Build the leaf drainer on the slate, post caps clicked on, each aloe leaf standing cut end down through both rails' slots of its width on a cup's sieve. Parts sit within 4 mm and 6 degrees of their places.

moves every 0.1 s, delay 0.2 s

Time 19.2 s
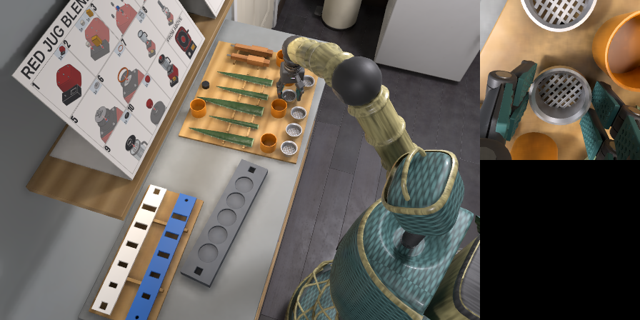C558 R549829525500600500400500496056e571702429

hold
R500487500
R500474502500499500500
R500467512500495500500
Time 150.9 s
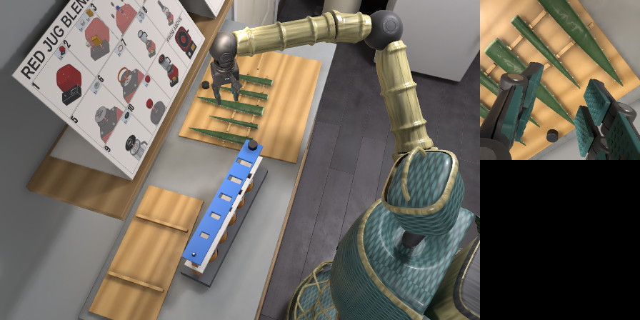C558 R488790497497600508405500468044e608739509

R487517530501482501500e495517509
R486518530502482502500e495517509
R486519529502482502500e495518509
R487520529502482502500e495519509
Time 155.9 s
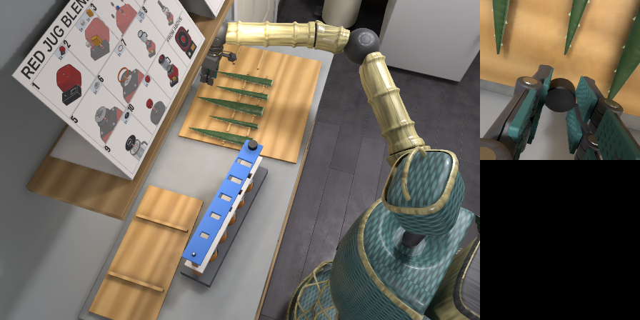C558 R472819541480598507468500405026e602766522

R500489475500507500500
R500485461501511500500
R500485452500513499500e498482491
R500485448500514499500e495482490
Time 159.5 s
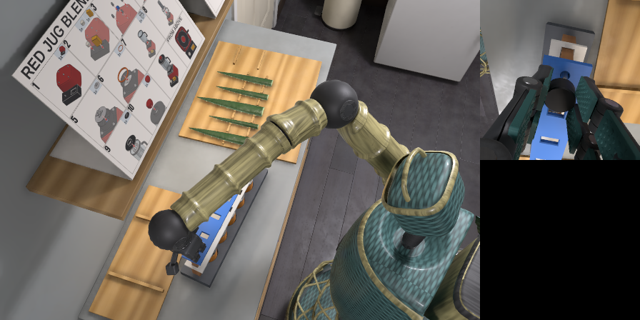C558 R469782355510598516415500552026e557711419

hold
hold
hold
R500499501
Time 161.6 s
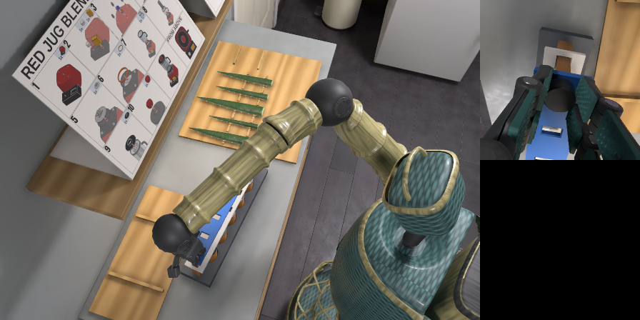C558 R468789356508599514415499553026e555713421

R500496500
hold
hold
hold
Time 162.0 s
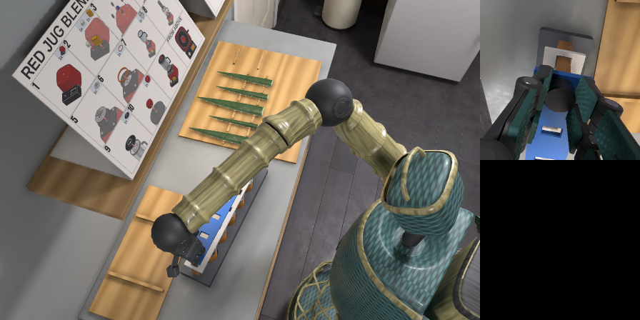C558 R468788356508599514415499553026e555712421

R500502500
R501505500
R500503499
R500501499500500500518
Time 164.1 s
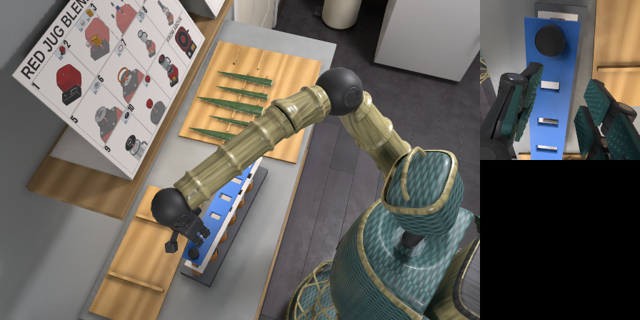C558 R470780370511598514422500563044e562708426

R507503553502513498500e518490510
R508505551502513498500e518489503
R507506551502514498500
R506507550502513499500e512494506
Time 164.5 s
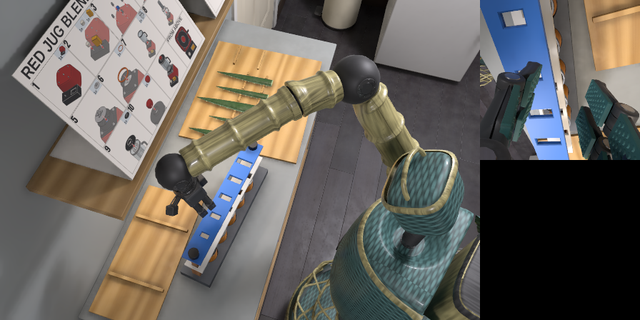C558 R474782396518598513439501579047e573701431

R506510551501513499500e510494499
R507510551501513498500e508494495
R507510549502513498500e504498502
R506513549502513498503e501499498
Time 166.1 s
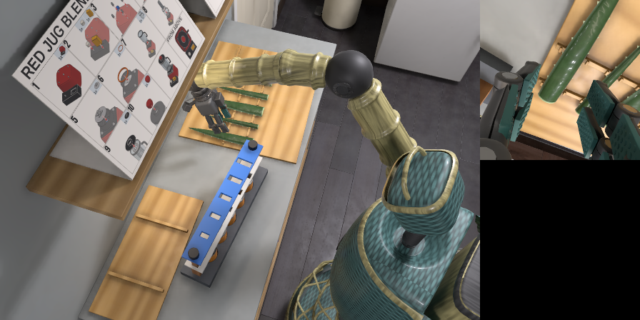C558 R486810483533594495514501599050e565709440

R503520528500507499500
R501517515501504500500
R501510507
hold
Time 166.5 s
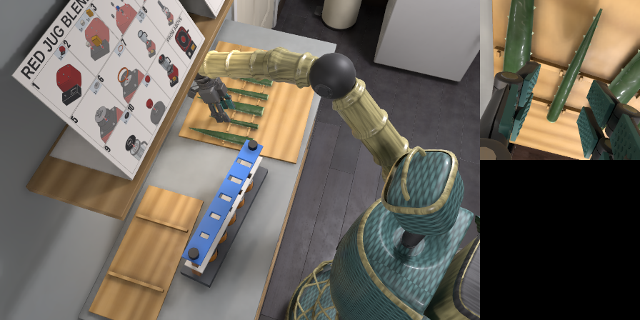C558 R488820498535593489527501596050e559716445

hold
hold
hold
hold
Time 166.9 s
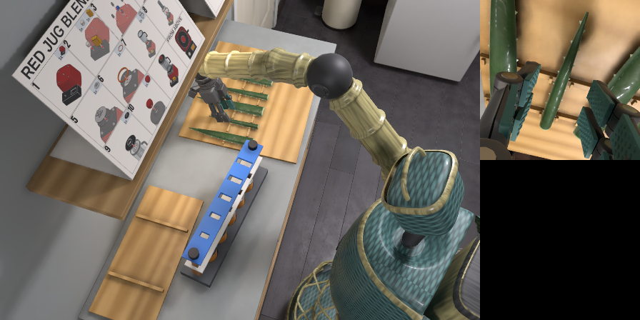C558 R488821499534593490528500596050e559716445

R499506501500500500485
R497513502500499500479
R497517502
R499516501500500500496
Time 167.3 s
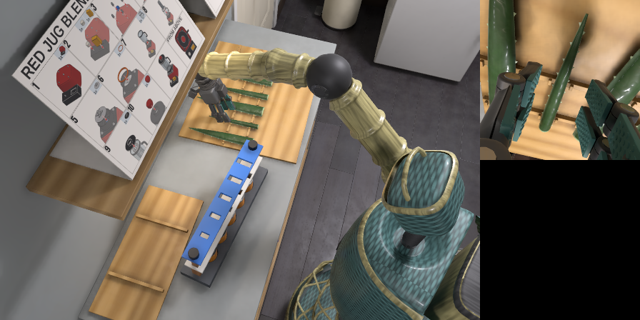C558 R488824500534593490528500596030e558718446

R500514500500500500500
R500512500
R500507500
hold
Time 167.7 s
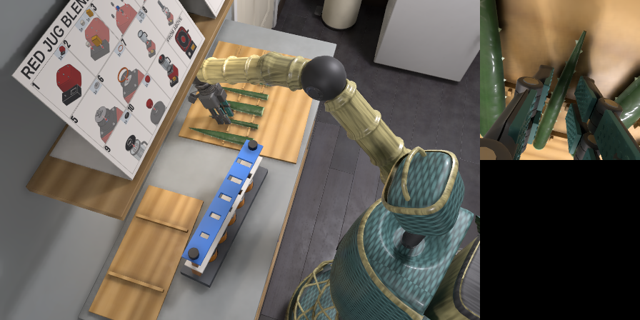C558 R487830500535593490527500596026e556720447

hold
R499502499
R499500499500500499490
R499499500
R500499500500500500490
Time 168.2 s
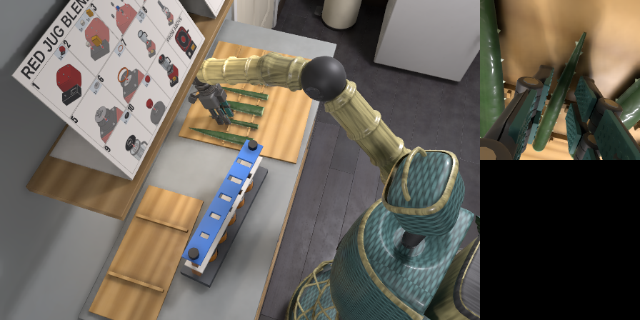C558 R487830500535593490527500596024e555720446

R501499500
R501499500
hold
hold
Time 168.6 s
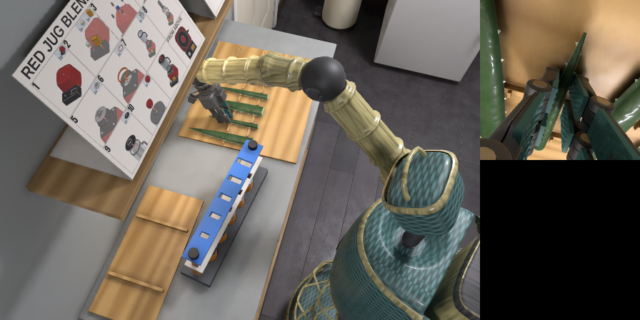C558 R487830500535593490527500596014e555720446

R500500500500500500497
hold
hold
hold
R502496500501500504500
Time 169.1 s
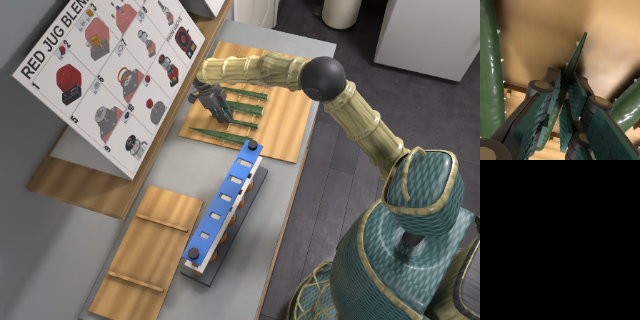C558 R487830500535593490527500596012e555720447

R503491499502500509500
R504486498504500514500e524474488
R505485498505500517500e526471480
R506485498505500517500e530470481
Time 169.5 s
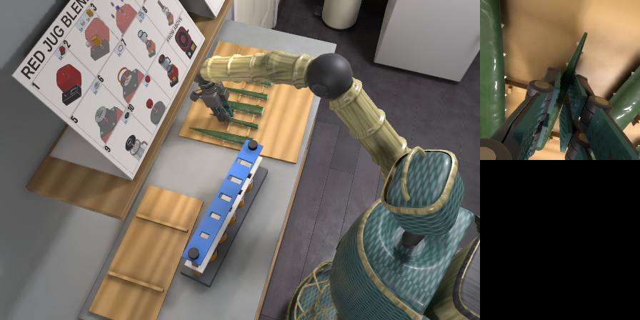C558 R488827500526596492527500596012e559716446

R508484498505500518500e535471487
R510484498505500518500e534472482
R512483497504500518500e535474483
R511484495504497517500e541477496
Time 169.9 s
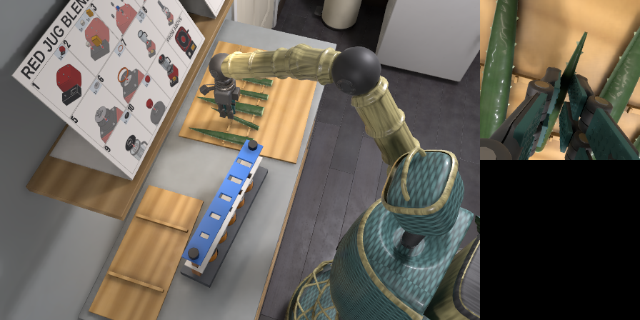C558 R491821499499600500527500596012e572703438

R511486494503493516500e546480508
R510489492502490514500e547484517
R509490490502488513500e551488529
R509490489501487513500e554493537
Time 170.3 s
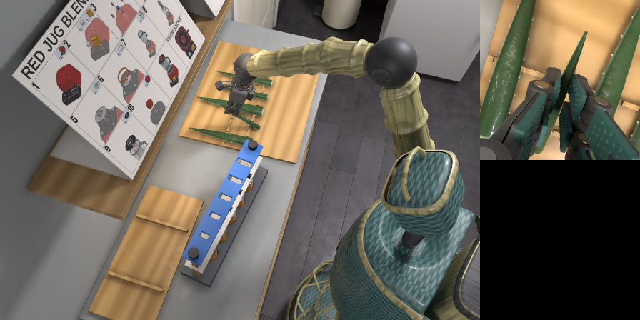C558 R496814496472596505518500598012e595692437

R511491491500487513500
R512492493500487513500
R513493493499487513500
R513494494498487513500
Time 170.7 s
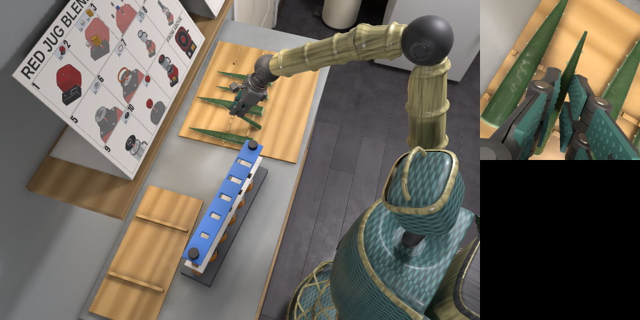C558 R501809491452588499498500600012e618690453

R514494497497486513500
R514495498497486513500
R514496498496487513500
R514496499495488512500
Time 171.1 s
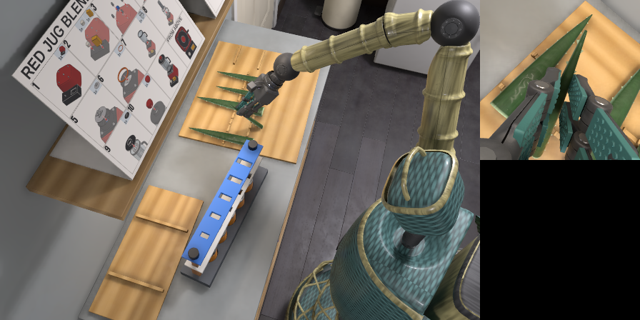C558 R507806489437577486478500597012e643700476

R513497501495487512500e547552554
R513498503495487512500e544559552
R513498504494487511500
R513498504493486511500
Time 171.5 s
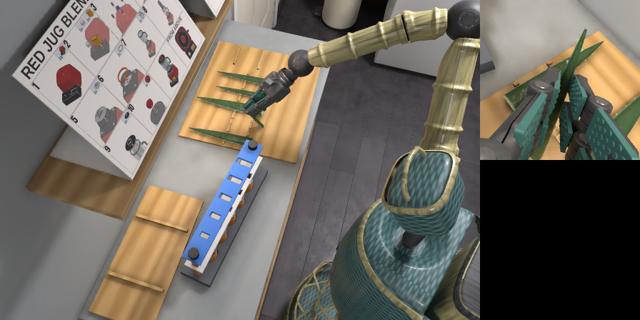C558 R513805490428562469460499592012e664722499

R512498505492486511500
R511496507492487511500
R510492508492488510500
R508490506493490508500
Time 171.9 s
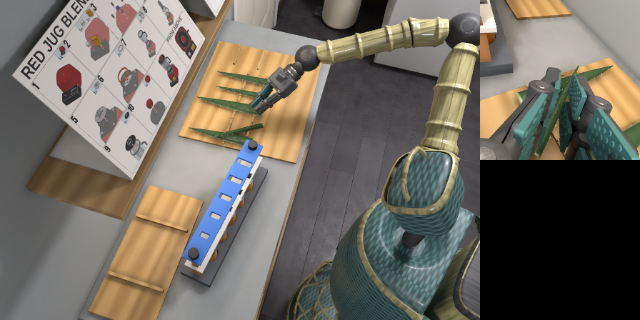C558 R519803493427546449442500582011e676748515

R505492505495492506500
R502496502497496504500
hold
hold
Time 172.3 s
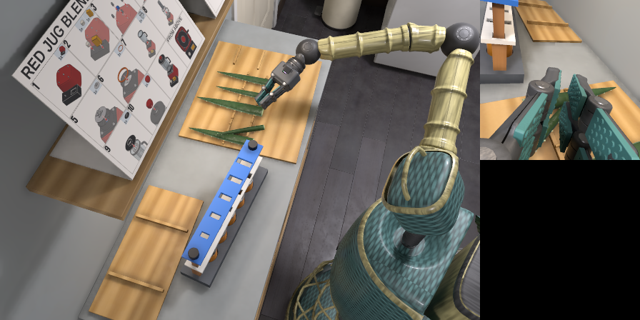C558 R521800495430535438433500575011e679760519

R499499498
hold
hold
R499486499500499499500
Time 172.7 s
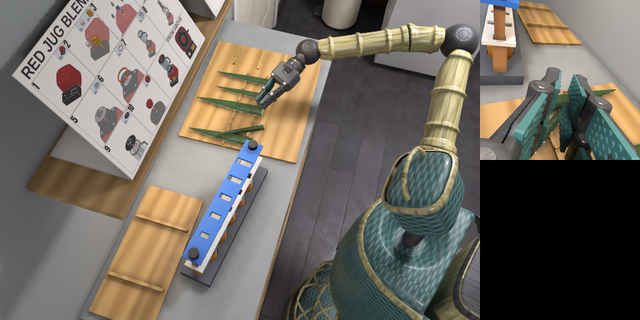C558 R521800495430534438433500575011e679760520

R497472496e497489496
R491463488501497499500
R485461480502495499500
R477465471502494498500
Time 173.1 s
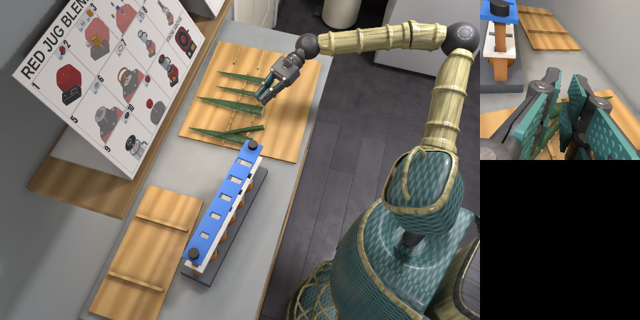C558 R520790493432535436432500573011e677755518

R472472464502492498500
R470476461503491498500e457471492
R471479460503491497500e457474491
R472479458502490497500
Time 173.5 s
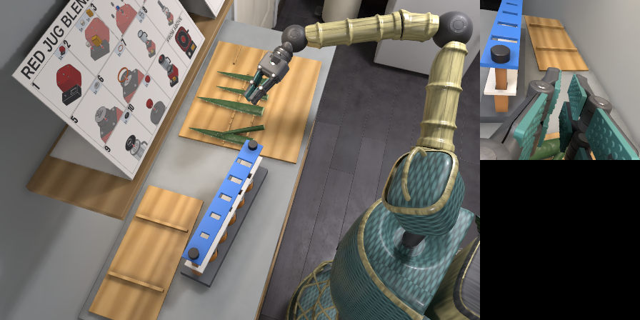C558 R508777478441541430424500564011e661740514

R473479457502490498500
R474480456503490498500
R476481455503491497500
R478483453502492497500e462482482
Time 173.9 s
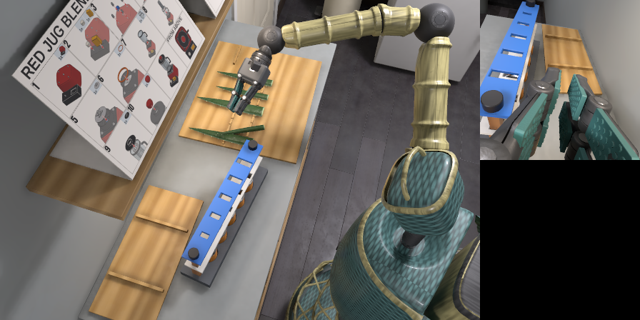C558 R496767460454546424415501552011e641729508

R481485452501493498500
R484486451501495499500
R487488449501497499500
R490489448
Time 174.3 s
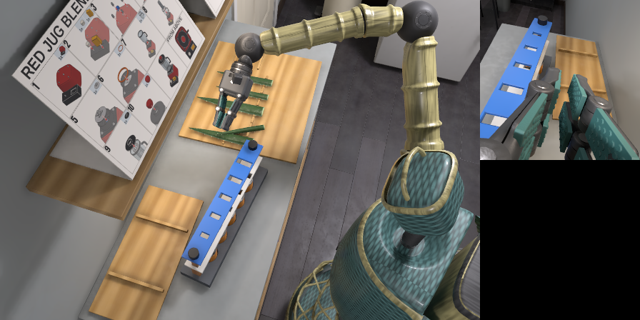C558 R487761439465550421410503543011e625720499

R492491448e485487484
R494492448
R493492448
R492492447
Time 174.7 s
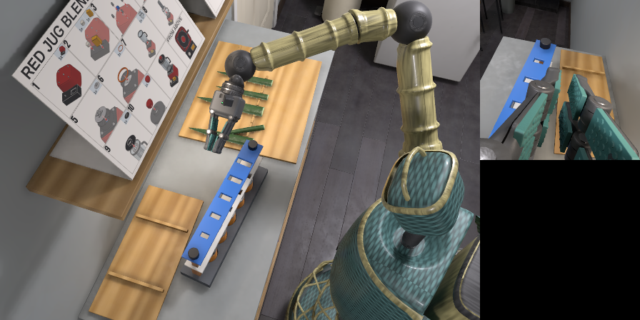C558 R483756416466551421409504541011e617713490

R493492446
R493492448
R493491448e482490477
R492492449
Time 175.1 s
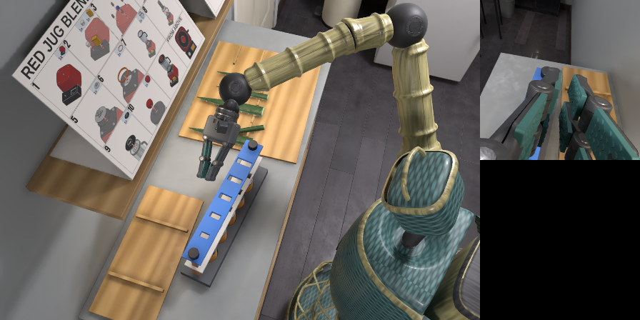C558 R480753395466551421409504541011e611708482

R493495453
R496505469
R499514486
R500512498
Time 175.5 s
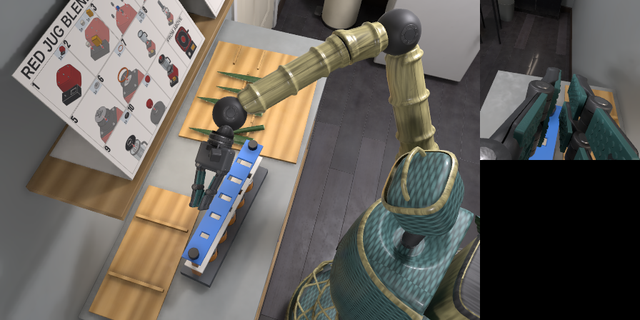C558 R476751372466551421409503542011e602703469

R500504501
hold
hold
hold
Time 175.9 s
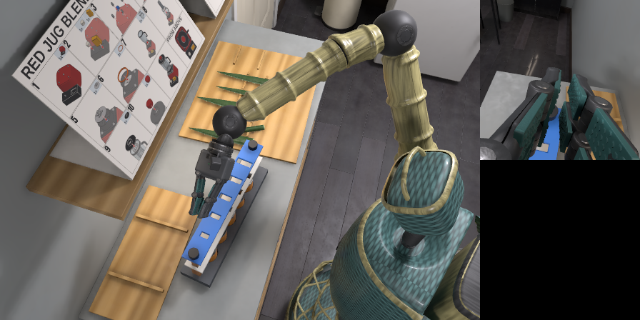C558 R476755372466550421409503542011e601704470

hold
R499505512503502498505
R497510525507504496512
R496514536511506495500
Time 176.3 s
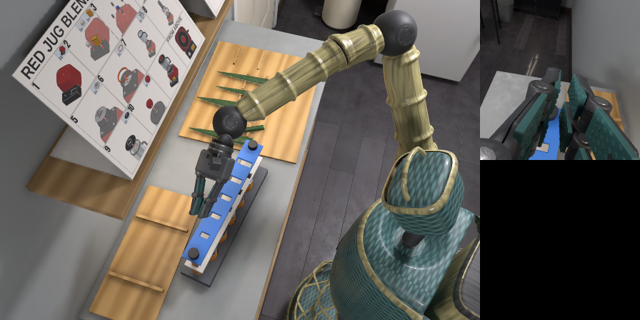C558 R476756374465552422410504543015e602703469

R494516543513508494507
R494517547514509493500e511483475
R495519549514510492507
R496520549514509492500
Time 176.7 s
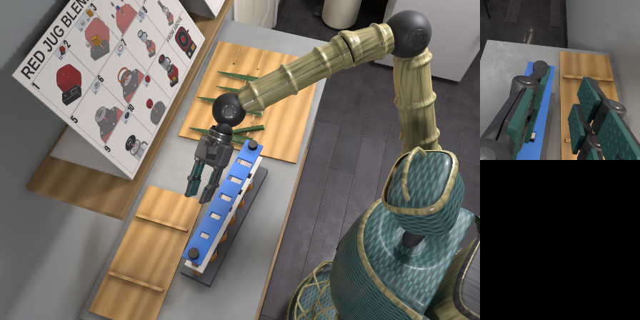C558 R474763392463568436415504553031e607696461

R498519548514509491507
R500519548514509491500
R502519547514509490507
R504518546513510490500
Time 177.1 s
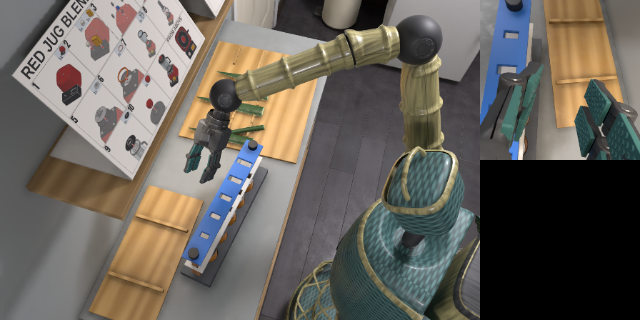C558 R473771414465583456424503565045e608691449

R506518545513510489507e491495473
R509519544512509488500
R511519544511509488504
R513518543511509488500
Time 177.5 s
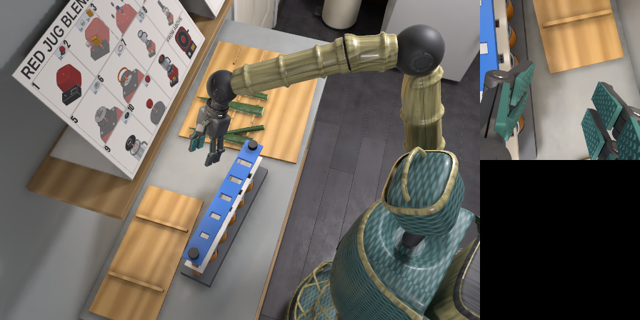C558 R476780434475594475434503575060e604689438

R515518542511509488504
R517519541510509487500e481502481
R519519540510509486500e480504485
R521518540509509486500
